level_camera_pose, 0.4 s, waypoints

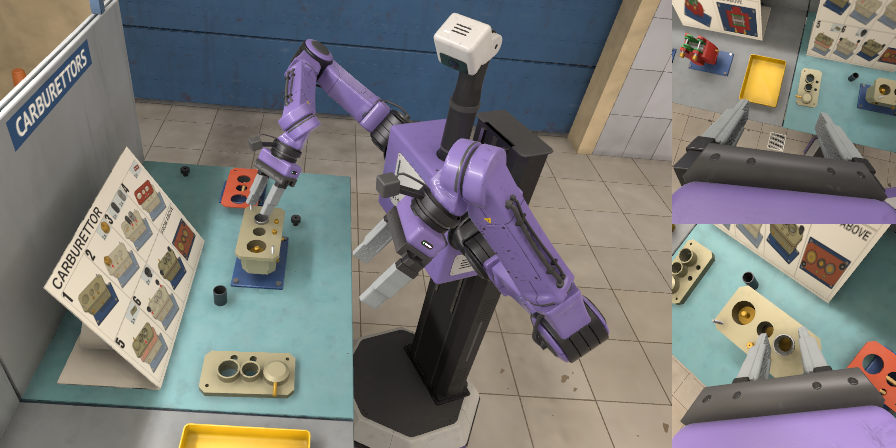R -109 785 1002, -38 84 -39, -72 0 69, 40. L 94 556 565, -57 81 -13, -5 12 99, 94. Base. Camera 929, 5 64 77, 100 -8 0
R473696501462584461428500569040 L524639391443581487495512599094 B500500500

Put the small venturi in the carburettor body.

R462692518483593469412500548040
